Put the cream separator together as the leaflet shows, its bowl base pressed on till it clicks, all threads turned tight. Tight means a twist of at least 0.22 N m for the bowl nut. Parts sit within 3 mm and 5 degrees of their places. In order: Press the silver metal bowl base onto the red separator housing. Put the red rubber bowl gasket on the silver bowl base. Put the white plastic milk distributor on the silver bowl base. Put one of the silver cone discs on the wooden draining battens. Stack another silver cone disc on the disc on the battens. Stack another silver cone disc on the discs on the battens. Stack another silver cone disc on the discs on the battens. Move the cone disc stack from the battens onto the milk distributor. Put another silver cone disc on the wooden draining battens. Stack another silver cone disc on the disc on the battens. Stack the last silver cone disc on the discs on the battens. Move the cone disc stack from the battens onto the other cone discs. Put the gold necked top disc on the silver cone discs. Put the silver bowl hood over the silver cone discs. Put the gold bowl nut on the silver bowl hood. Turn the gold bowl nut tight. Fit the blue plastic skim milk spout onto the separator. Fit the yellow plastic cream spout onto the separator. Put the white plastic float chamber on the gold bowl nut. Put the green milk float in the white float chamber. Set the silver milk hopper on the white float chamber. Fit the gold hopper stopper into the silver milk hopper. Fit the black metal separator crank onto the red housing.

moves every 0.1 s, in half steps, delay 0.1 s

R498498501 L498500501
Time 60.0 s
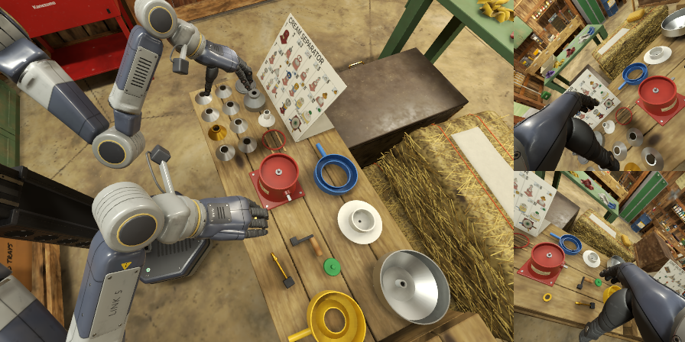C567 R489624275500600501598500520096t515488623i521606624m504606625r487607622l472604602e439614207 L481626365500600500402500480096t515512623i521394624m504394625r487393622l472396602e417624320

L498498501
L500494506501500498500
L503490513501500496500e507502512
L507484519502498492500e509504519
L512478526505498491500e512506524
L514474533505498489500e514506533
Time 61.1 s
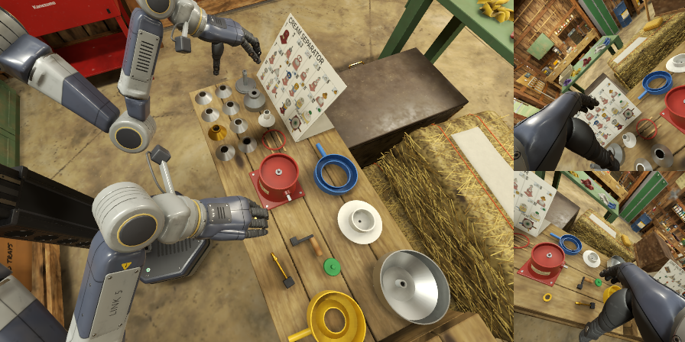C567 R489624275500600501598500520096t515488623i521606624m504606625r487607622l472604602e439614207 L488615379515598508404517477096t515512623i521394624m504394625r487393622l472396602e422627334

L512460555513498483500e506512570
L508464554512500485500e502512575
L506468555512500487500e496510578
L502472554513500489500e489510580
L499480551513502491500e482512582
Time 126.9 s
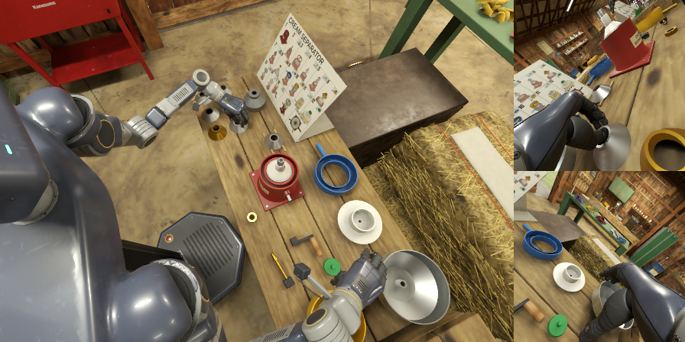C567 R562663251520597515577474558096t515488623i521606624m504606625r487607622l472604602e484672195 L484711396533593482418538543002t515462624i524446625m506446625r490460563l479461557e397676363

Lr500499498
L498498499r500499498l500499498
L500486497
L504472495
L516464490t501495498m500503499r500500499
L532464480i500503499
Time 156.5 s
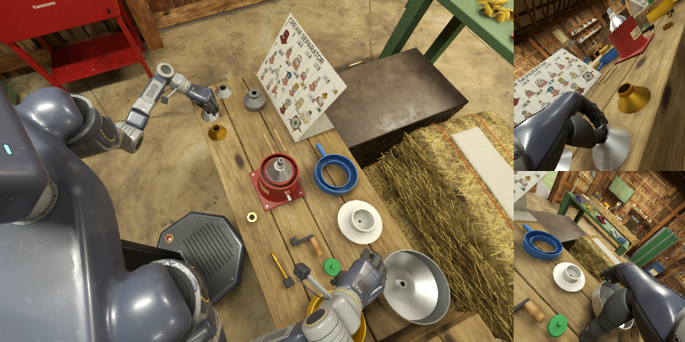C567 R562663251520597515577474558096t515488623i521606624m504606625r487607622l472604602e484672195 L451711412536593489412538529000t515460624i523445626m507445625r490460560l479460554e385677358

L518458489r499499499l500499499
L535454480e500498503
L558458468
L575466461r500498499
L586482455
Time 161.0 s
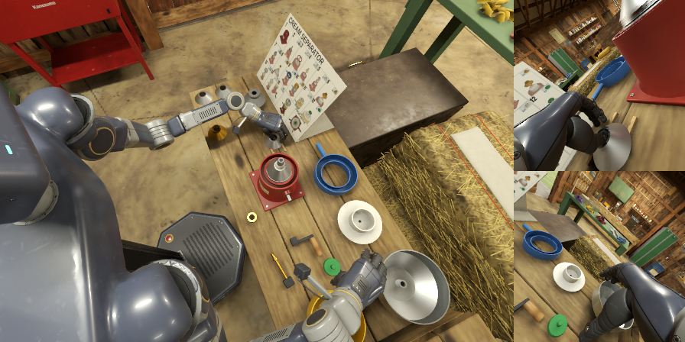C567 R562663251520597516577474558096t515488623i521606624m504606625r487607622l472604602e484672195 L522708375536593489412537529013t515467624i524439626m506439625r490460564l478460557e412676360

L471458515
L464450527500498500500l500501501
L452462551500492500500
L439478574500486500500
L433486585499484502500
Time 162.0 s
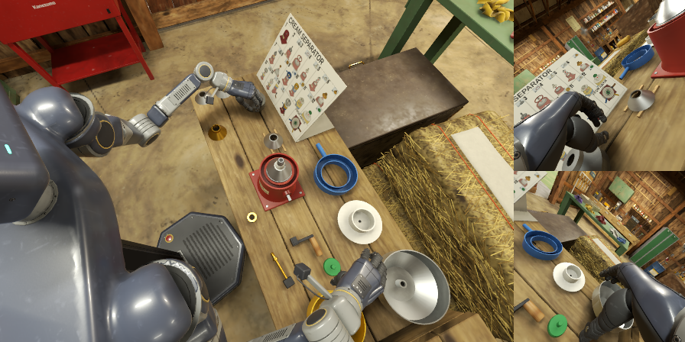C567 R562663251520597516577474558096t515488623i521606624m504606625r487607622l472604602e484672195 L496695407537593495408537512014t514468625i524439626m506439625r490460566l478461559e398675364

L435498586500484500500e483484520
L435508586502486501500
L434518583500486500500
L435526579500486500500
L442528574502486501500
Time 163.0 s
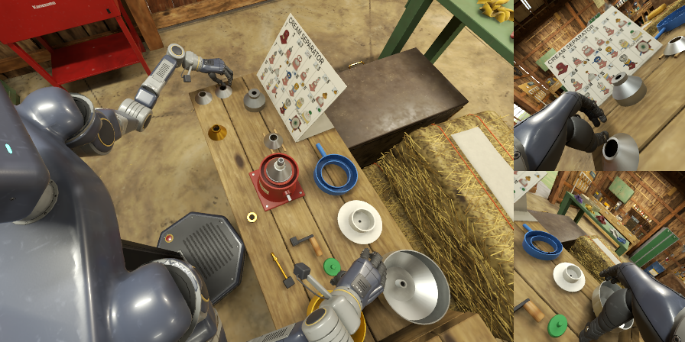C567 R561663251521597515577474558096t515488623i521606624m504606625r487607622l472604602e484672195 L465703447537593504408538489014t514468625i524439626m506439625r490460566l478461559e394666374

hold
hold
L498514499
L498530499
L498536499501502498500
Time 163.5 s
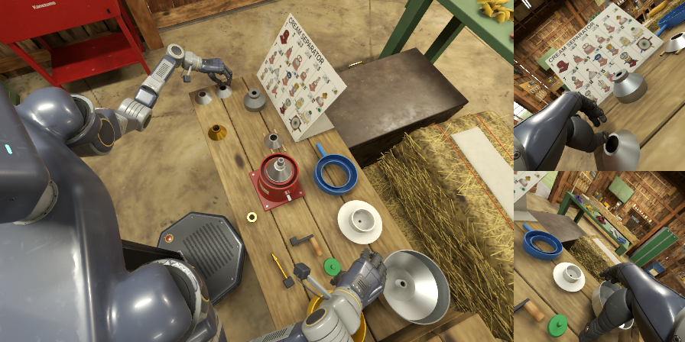C567 R561663251521597515577474558096t515488623i521606624m504606625r487607622l472604602e484672195 L465704448537593505408537488014t514468625i524439626m506439625r490460566l478461559e394666374

L498530499
L500516497500500500500
hold
L498500499
hold
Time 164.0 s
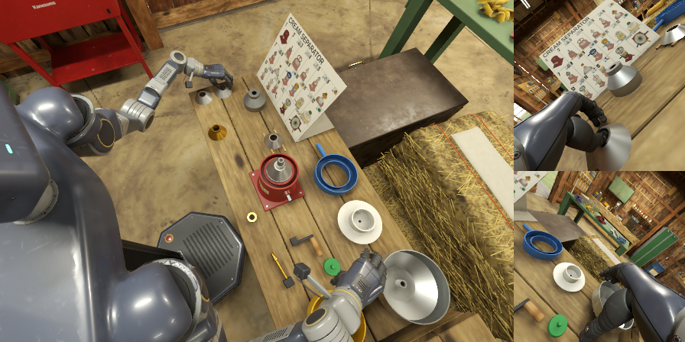C567 R561663251521597515577474558096t515488623i521606624m504606625r487607622l472604602e484672195 L465711447537593505408537489013t515467625i524439626m506439625r490460566l478461559e396667374

L498498499t500494500i500506500m500504501
hold
Lt500494499i500506499m500504500
Lt500494500i500507500m500506500
Lt500498500
Li500502499m500501499
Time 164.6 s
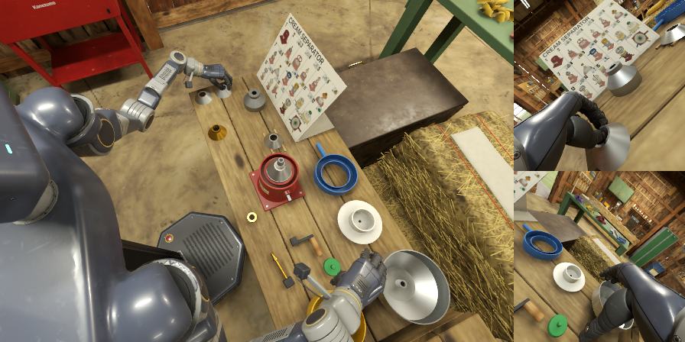C567 R561663251520597515577474558096t515488623i521606624m504606625r487607622l472604602e484672195 L465711447537593505408537489002t514462625i524445626m506444626r490460566l478461559e396667374

Lt501493497i499503498m500502498r500500499
Lt502489496i499503498m500503498r500500497l501500497
Li499502498m500502499
L498492499t501493498i499500499r500500497e492496504
L500476497i499501499r500500497l500499498
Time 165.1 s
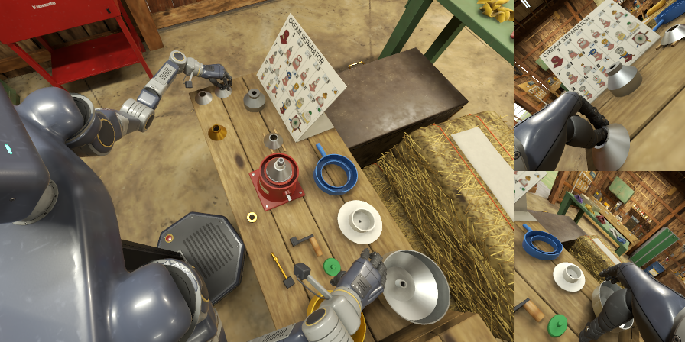C567 R561663251520597515577474558096t515488623i521606624m504606625r487607622l472604602e484672195 L465711447537593505408538489000t514462625i524448626m506446625r490460564l479461557e396667374

L508462488500502500500i500500499m500501500
L519454474500504500500t502493498i500500499r500499498l500499498
L533450458500508500500
L548448441500510500500
L554450430500512500500i500500499m500502499r500499499
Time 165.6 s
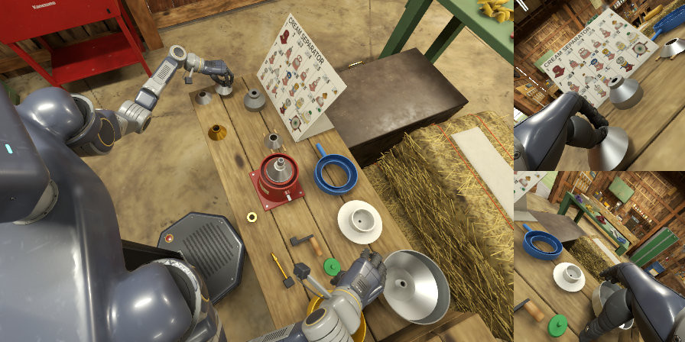C567 R561663251520597515577474558096t515488623i521606624m504606625r487607622l472604602e484672195 L469701442537593503408537492000t514462625i523449626m506445625r490459560l479460554e393668373

L558452426498514499500i500500499
L560458423498514499500t502492498i500500499e506506492
L562468421500514500500i500500499r500499499l500499499
L563482420500514500500i500500499
L564494418498514499500i500500499
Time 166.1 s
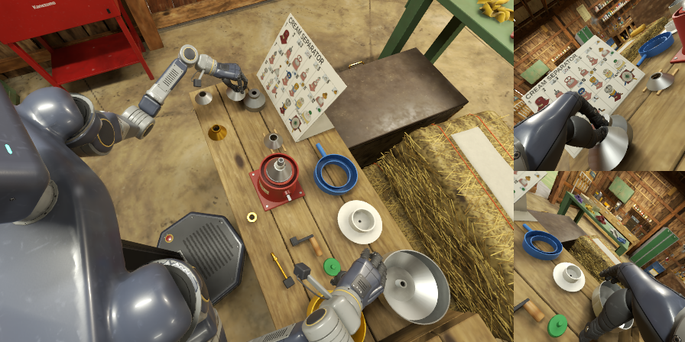C567 R562663251520597515577474558096t515488623i521606624m504606625r487607622l472604602e484672195 L486689422537593499407537503000t514461625i523449626m506446625r490458559l479460554e395671369

L563502420500514497500
L564510418501514498500i500500499r499500499e522508490
L564514418500514500500i500500499l500500499e524504494
L563518420500514500500t503492497i500500499e528506492
L562522421500514500500i500500499e531506492
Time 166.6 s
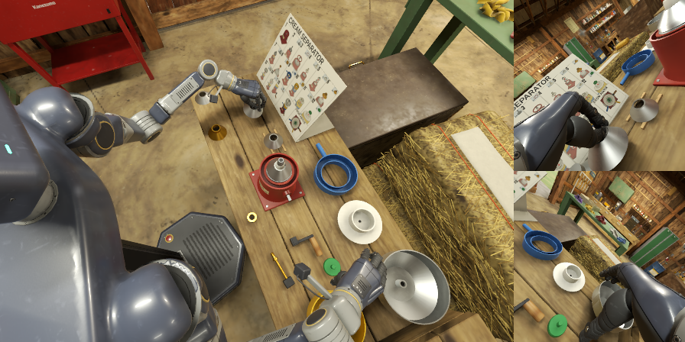C567 R562663251520597515577474558096t515488623i521606624m504606625r487607622l472604602e484672195 L504691399537593494408537516000t514461625i523449626m506446625r490458558l478459553e402673366

L562522421500514500500e532502493
L557522427498512499500e532500496
L546522439498512499500
L532522456501508498500
L517524477
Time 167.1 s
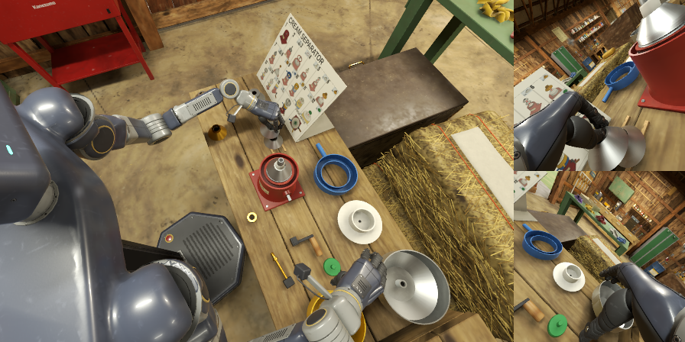C567 R562663251520597515577474558096t515488623i521606624m504606625r487607622l472604602e484672195 L520697378535593489411537527000t514461624i523449626m506446625r490458558l478459552e410674365

L505520491
L500508497
hold
hold
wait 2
L496498502
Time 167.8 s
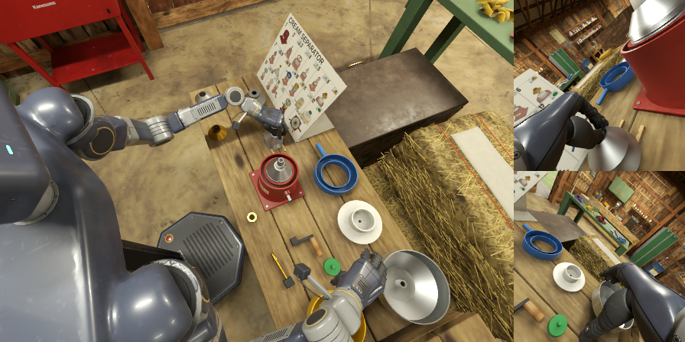C567 R562663251520597516577474558096t515488623i521606624m504606625r487607622l472604602e484672195 L523701375536593489412537528000t514461624i523449626m506446625r490458558l478459552e412675363

hold
hold
hold
L497506497
L495516496
L494520498
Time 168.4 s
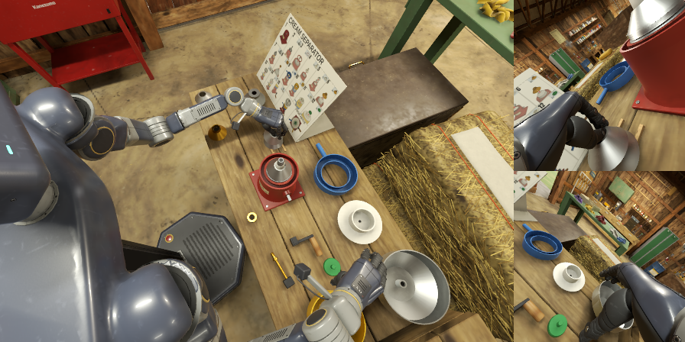C567 R562663251520597516577474558096t515488623i521606624m504606625r487607622l472604602e484672195 L522703375536593489412537528000t514461624i523449626m506446625r490458558l478459552e412675363

L494518498
L496510499
hold
hold
hold
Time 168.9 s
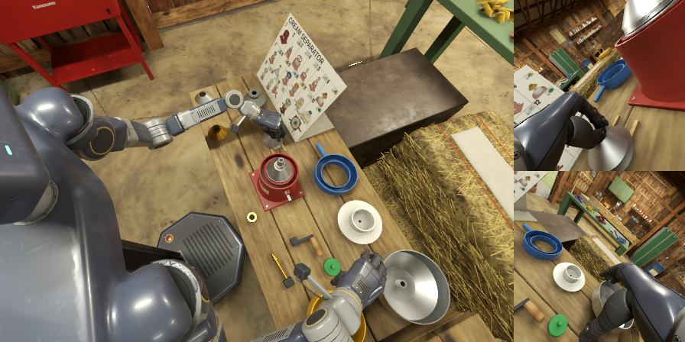C567 R562663251520597516577474558096t515488623i521606624m504606625r487607622l472604602e484672195 L522705375536593489412537528000t514461624i523449626m506446625r490458558l478459552e411676361

Lt501496499m500501500
Lt500501500m500501500
Lt500502500i500498501m500498500
Lt500502500i500495501m500497500
Lt501502500i501491502m500495500
Lt501505500i501488501m500494500r500500502l500500502
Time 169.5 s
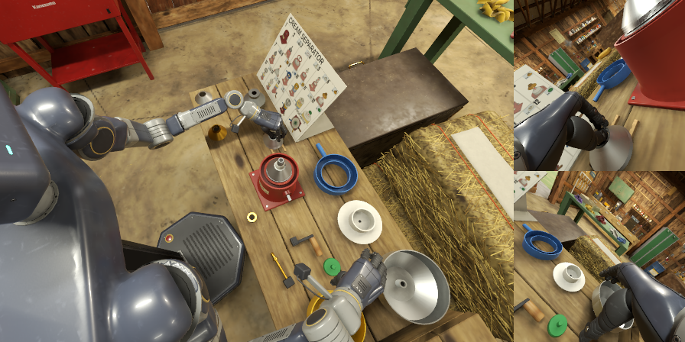C567 R562663251520597516577474558096t515488623i521606624m504606625r487607622l472604602e484672195 L522706375536593489412537528004t514465625i523448626m506443625r490458558l478459552e411676361

Lt501506500i501486500m500496500r500502503
Lt501503499i500493498r501503504l501502503
Lt501500500i500499498r500502504l501502503
Lt500498500r500501503l500500503
L494492500i500502500r500500502l500500503
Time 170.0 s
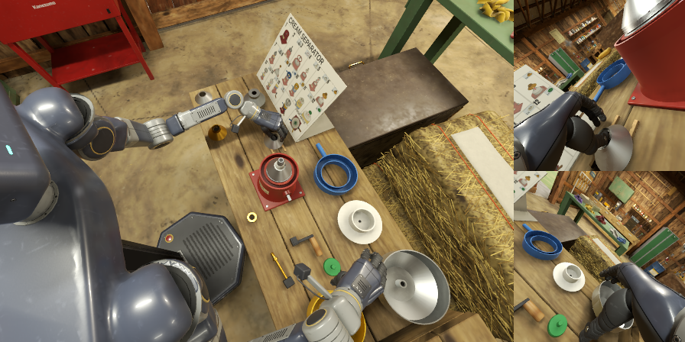C567 R562663251520597515577474558096t515488623i521606624m504606625r487607622l472604602e484672195 L522706375536593489412537528016t515469624i524437625m506439625r490461563l479461556e411676361

L486480504r500500502
L475466511l501501502
L467454514r500499501
L453460528r500499501
L433482548500496500500e465500501
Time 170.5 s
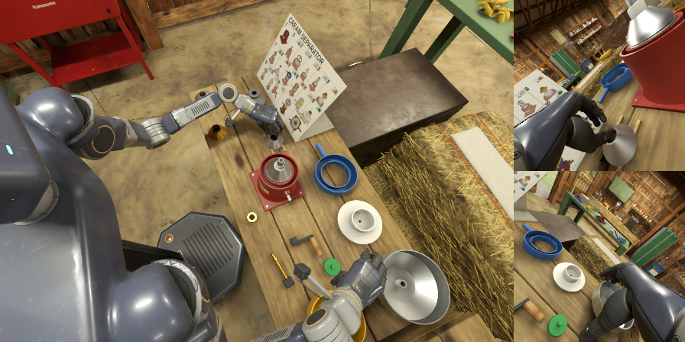C567 R562663251520597516577474558096t515488623i521606624m504606625r487607622l472604602e484672195 L516698378536593489412537529014t515468624i524439626m506439625r490460565l479461559e408676362

L421500562499494502500e459504496
L416506565500494500500e463504495
L416508565500496500500
L417508563500496500500
L417506563499494502500
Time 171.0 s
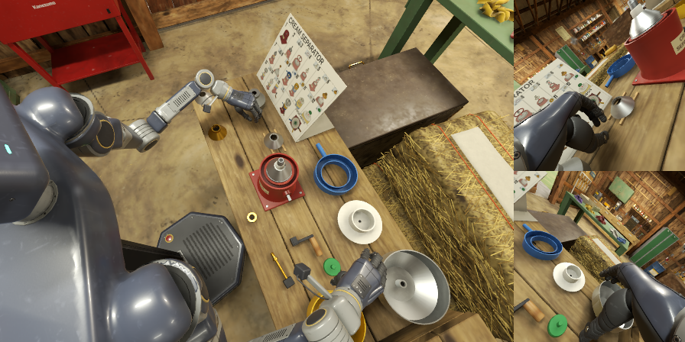C567 R562663251520597516577474558096t515488623i521606624m504606625r487607622l472604602e484672195 L494698395537593491411538524014t515468624i524439626m506439625r490460566l479461559e398677360

L416506565499494502500
L417506566500496500500
L419506565500496500500
L417506563500494500500e472482521
L416506565502494501500
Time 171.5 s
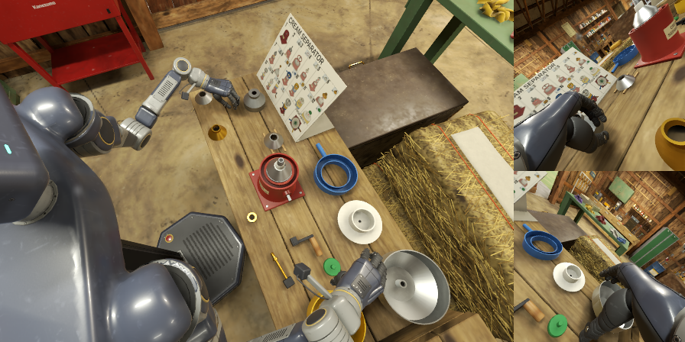C567 R562663251520597516577474558096t515488623i521606624m504606625r487607622l472604602e484672195 L472700413537592492410538519014t515468624i524439626m506439625r490460566l479461559e391676361

L416506565502496501500
L419506565499496502500
L423506560499494502500
L428506554
L441504545502496501500
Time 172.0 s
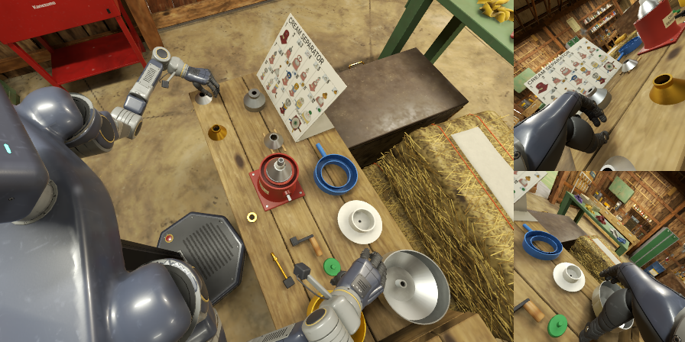C567 R561663251520597515577474558096t515488623i521606624m504606625r487607622l472604602e484672195 L449702431537593494409538514014t515468624i524439626m506439625r490460566l479461559e385670368

L460502532
L476500516
L490498505
L497498500500498500500
hold
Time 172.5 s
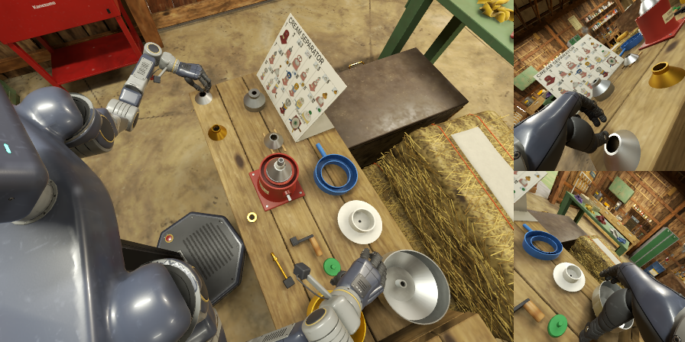C567 R561663251520597515577474558096t515488623i521606624m504606625r487607622l472604602e484672195 L442703437537593495408537513014t515468624i524439626m506439625r490460566l479461559e384665373

hold
hold
hold
L501500496
hold
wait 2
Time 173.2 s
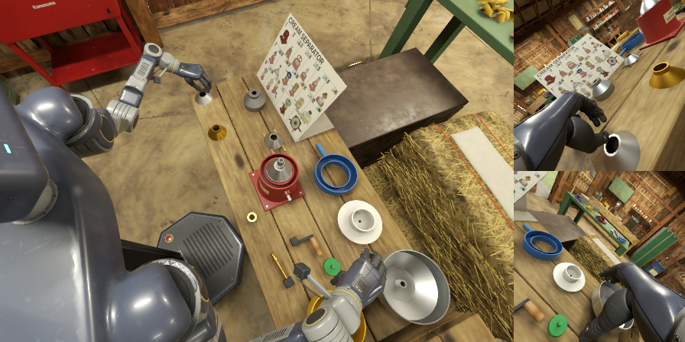C567 R561663251521597515577474558096t515488623i521606624m504606625r487607622l472604602e484672195 L442703437537593495408537513014t515468624i524439626m506439625r490460566l479461559e384665372

L498516499
L498532499
L498534499500502500500
L497530500
L498518499
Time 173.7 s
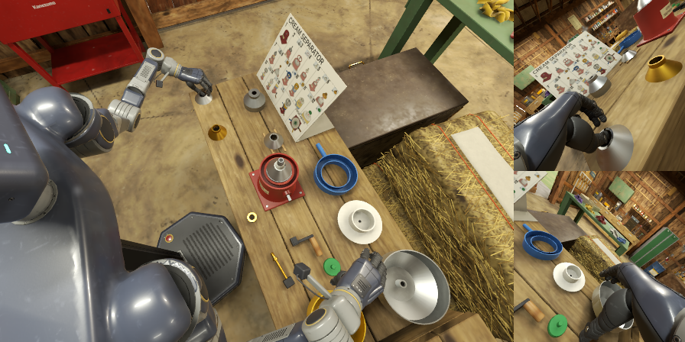C567 R561663251521597515577474558096t515488623i521606624m504606625r487607622l472604602e484672195 L442709437537593494408537513014t515468624i524439626m506439625r490460566l479461559e385665373

L498504499
hold
Lt500496500i500505500m500504500
Lt500495500m500505500
Lt500495500i500506500m500505500
Lt500495500i500506500m500505500
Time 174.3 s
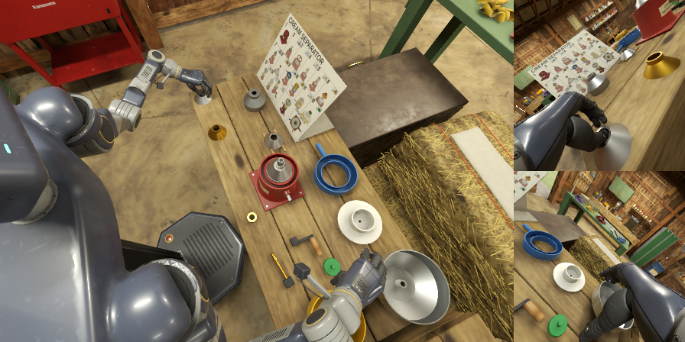C567 R561663251521597515577474558096t515488623i521606624m504606625r487607622l472604602e484672195 L441711437537593495408537513008t515464624i524442626m506442625r490460566l479461559e386665373

Lt500495500i500506500m500505500
Lt500500499i500501499m500505500
Lt501495498i499503498m500501499
Lt501491497i499504498m500502498r500500497l500500498
Lt501491497i499503499m500501498
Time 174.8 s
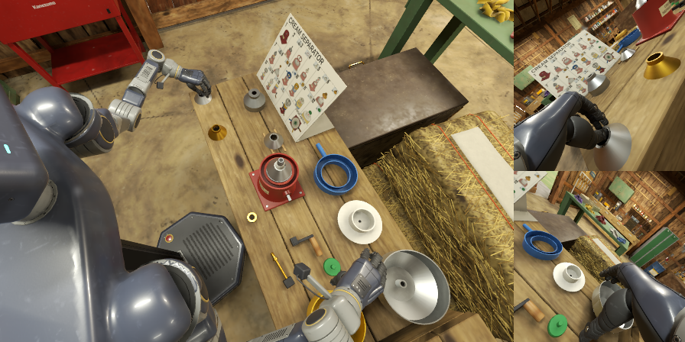C567 R561663251521597515577474558096t515488623i521606624m504606625r487607622l472604602e484672195 L441711437537593495408537513002t515463625i524446625m506447626r490460566l479461559e386665373

Lt500494498r500500497l501500497
Lt500495499r500500497
Lt500496499l500499498
Lt501495499r500499498l500499498
L500496497
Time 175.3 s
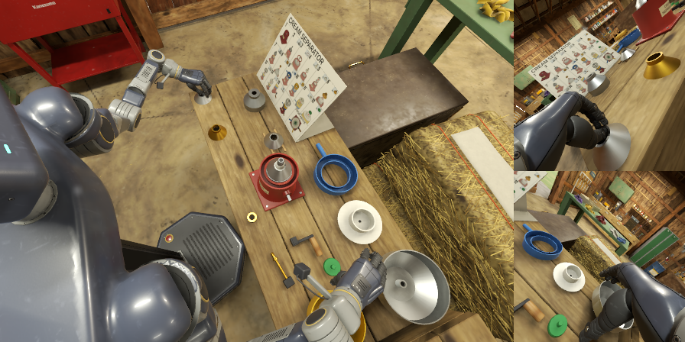C567 R561663251520597515577474558096t515488623i521606624m504606625r487607622l472604602e484672195 L441711437537593495408537513001t515461624i524446626m507446625r490460561l479461556e386665373

L503482497e490500499
L506470492r500499499l500500499e488500495
L522468480t501495498e495510488
L544474464500502500500
L564482449500504500500
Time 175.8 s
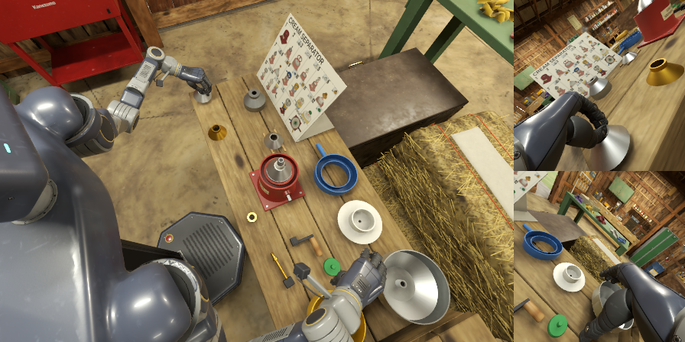C567 R561663251521597515577474558096t515488623i521606624m504606625r487607622l472604602e484672195 L444706435537593495408537513000t515461624i524446626m507446625r490459560l479460554e384666371

L577488440500506500500
L584490435500506500500
L585490433500506497500
L585490433500506497500e520520480
L585490433500506500500e519514484
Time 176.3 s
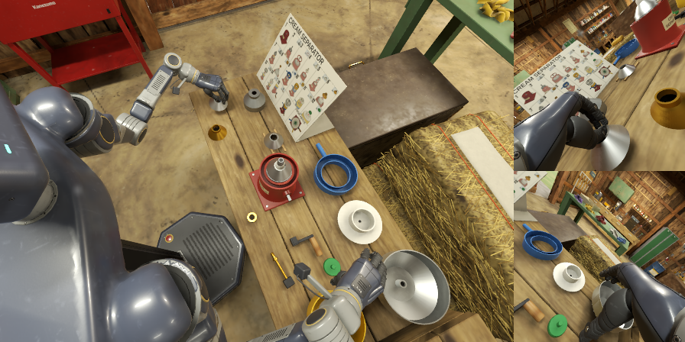C567 R562663251520597515577474558096t515488623i521606624m504606625r487607622l472604602e484672195 L465702419537593493409537518000t515461624i524446625m506446625r490459560l479460554e389674364

L584490432500504500500e523512488
L583490434500504500500e525510489
L584490435501506498500e528506495
L584490435500506497500e531502500
L584490435498504499500e531500503
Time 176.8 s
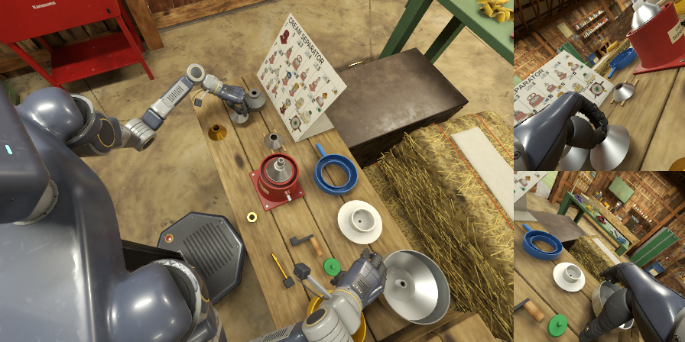C567 R562663251520597515577474558096t515488623i521606624m504606625r487607622l472604602e484672195 L489700401536593491410537523000t515461624i524446625m506446625r490459560l479460554e396677361

L583490434500504500500m500503499e536496507
L583490434501506498500t500494498i499504499r500499499l500499499e539494510
L581490435t500493498e542492512
L571494445500504500500r499499498l500499499
L557498454500504500500
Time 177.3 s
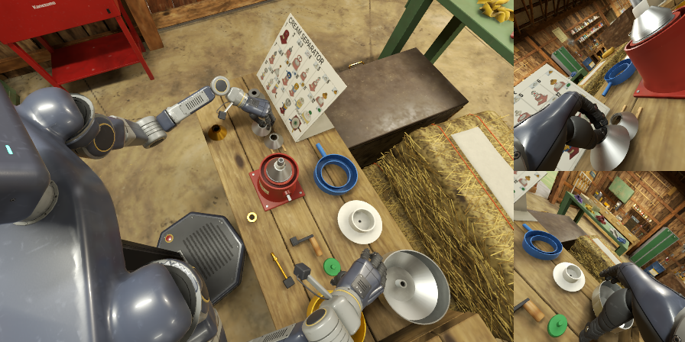C567 R562663251520597515577474558096t515488623i521606624m504606625r487607622l472604602e484672195 L513698383535593489411537527000t515461624i524447626m507446625r490458559l478459553e406676363

L537510471
L517518486t501494498i500503499m499502499
L504514495t501495499
Li500502499r500501501
Ll501501501
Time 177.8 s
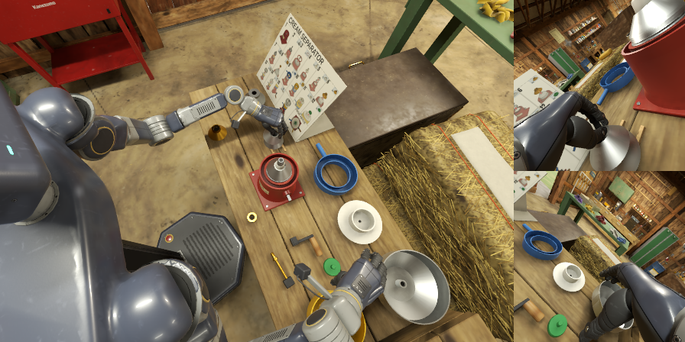C567 R562663251520597515577474558096t515488623i521606624m504606625r487607622l472604602e484672195 L522701375535593489411537528000t515461624i524447626m506446625r489457558l478459553e412675363

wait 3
L497498500
hold
L497498500
L497498500
hold
hold
L499506502
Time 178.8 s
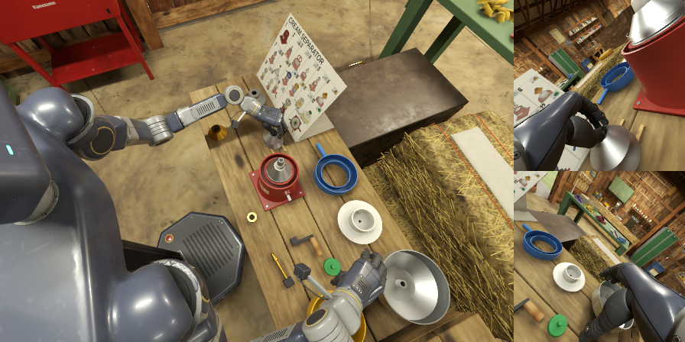C567 R562663251520597516577474558096t515488623i521606624m504606625r487607622l472604602e484672195 L522701376535593489412537528000t515461624i524446625m506446625r490459559l479460554e411675363

L500516503
L500520500
L500518500
hold
hold
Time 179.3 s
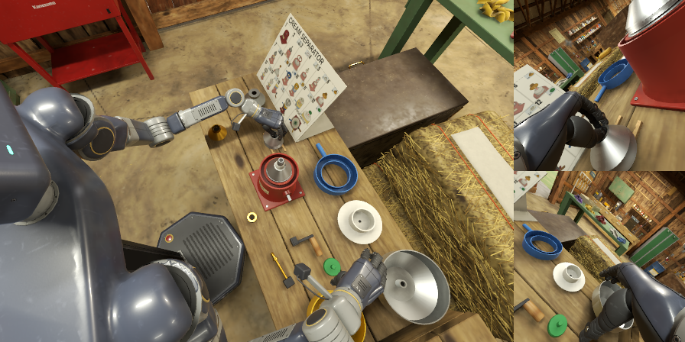C567 R562663251520597516577474558096t515488623i521606624m504606625r487607622l472604602e484672195 L523705376535593488412537528000t515460624i524446626m506446625r490459559l479460554e412675362

hold
L498502499t500497499m500501500
Lt500499500i500501500
Lt500501500i500499500m500499500
Lt500502500i500498500m500498500
Lt500504500i500496500m500497500
Lt500505500i500496500m500496500
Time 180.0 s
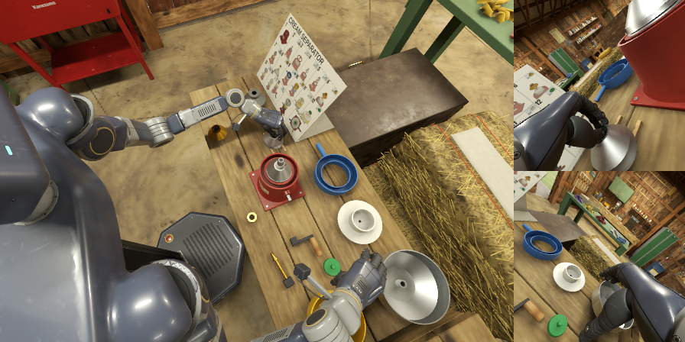C567 R562663251520597516577474558096t515488623i521606624m504606625r487607622l472604602e484672195 L522705376535593489412537528001t515461624i525445626m506444625r490459559l479460554e412675362

Lt500508500i500494500m500495500r500500502l500500502
Li499496500r500500503l500500503
Lt500502500r500500504l500500503
hold
L496496502r500500502l500500502
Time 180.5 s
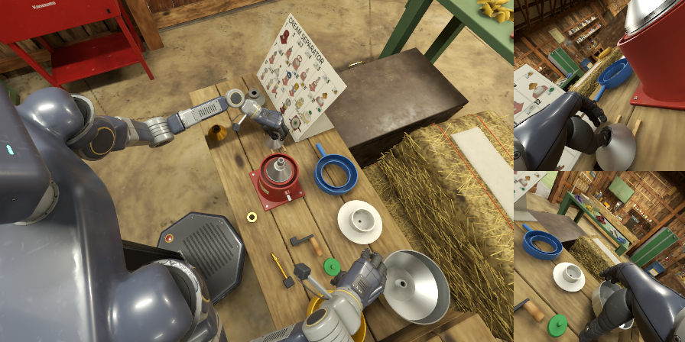C567 R562663251520597516577474558096t515488623i521606624m504606625r487607622l472604602e484672195 L523705376535593489412537528015t515468624i524438626m506439625r490459562l478460557e412675362

L489484504r500500502
L482470506t500504500i500496500m500496500
L479462506500496503500t500512500i500488500m500488500l501500501
L483460504500492506500t500520500i500480500m500480500r500501501
L490474502501482511500t500525500i500476500m500475500l501501501
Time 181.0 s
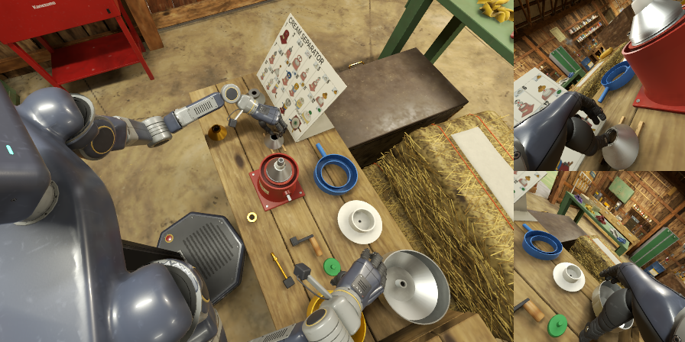C567 R562663251520597516577474558096t515488623i521606624m504606625r487607622l472604602e484672195 L519699377534593490410536526029t515475624i524431626m506431625r490459565l478460559e410675363

L498492499500474518500t500527500i500474500m500474500
L501502498500470521500t500521500m500480500r500500501
L501504498502470523500i500488499
L501504498502470523500
L503504497502470523500e522484514
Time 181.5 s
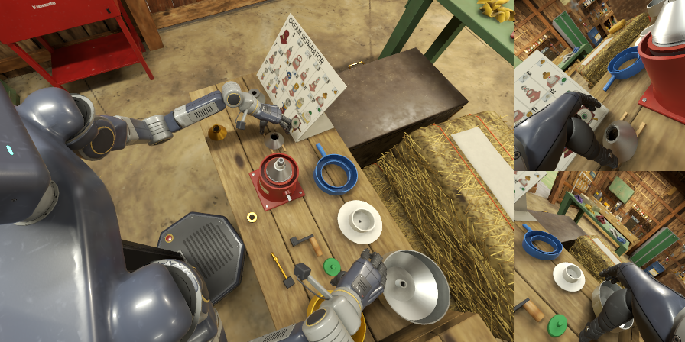C567 R562663251520597516577474558096t515488623i521606624m504606625r487607622l472604602e484672195 L518698378518598497402518503092t515507624i524400626m506400626r490459566l479461559e411675364

L501506498502472520500
L500504500501476517500
L500504500500482513500
L500500500501488508500
L498500499500494506500
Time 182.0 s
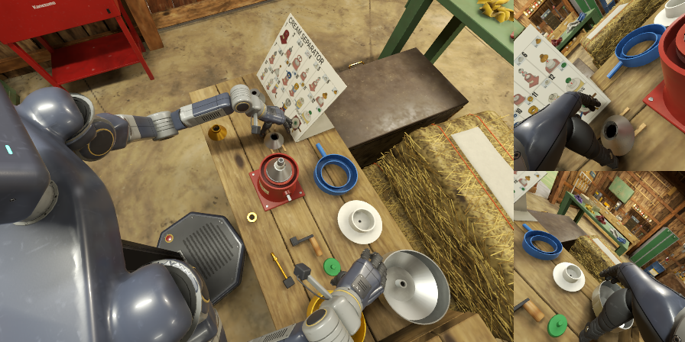C567 R562663251520597516577474558096t515488623i521606624m504606625r487607622l472604602e484672195 L519699378502600500402502481094t515507624i524398625m506399626r490459566l479461559e417671366

hold
hold
L498514499501502498500
L498530499501506498500
L497542500498510499500
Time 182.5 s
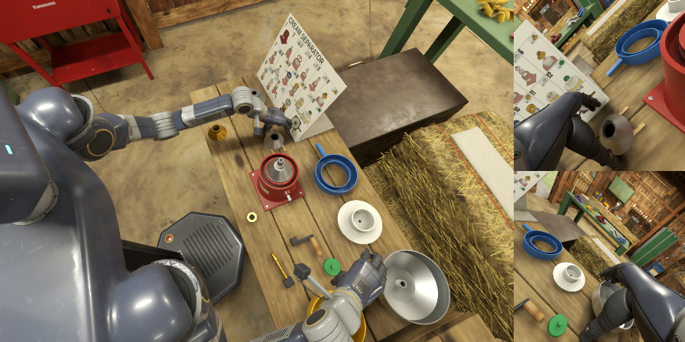C567 R562663251520597516577474558096t515488623i521606624m504606625r487607622l472604602e484672195 L519702377501600501402501480094t515507624i524398625m506399626r490459566l479461559e418671366

L497546500498510499500
L497536500500508500500
L498524499500506500500
L498514499
L498510499
